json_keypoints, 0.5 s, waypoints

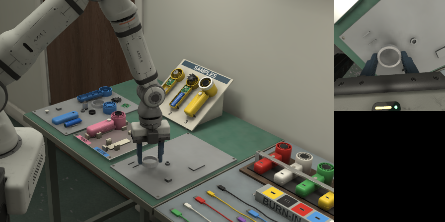R 218 -426 41, 0 0 -100, 21 -98 0, 51. Base. Camera -1230 -451 942, 89 -1 -45, 0 -100 2
{"arm": {"points": [218.1, -425.9, 161.1, 210.7, -390.9, 41.1, 226.0, -460.6, 41.0]}, "base": [0.0, 0.0, 0.000]}

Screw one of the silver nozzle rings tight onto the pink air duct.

{"arm": {"points": [327.4, -376.7, 196.1, 299.5, -356.9, 76.1, 355.0, -397.2, 76.1]}, "base": [-0.1, 0.0, 0.000]}
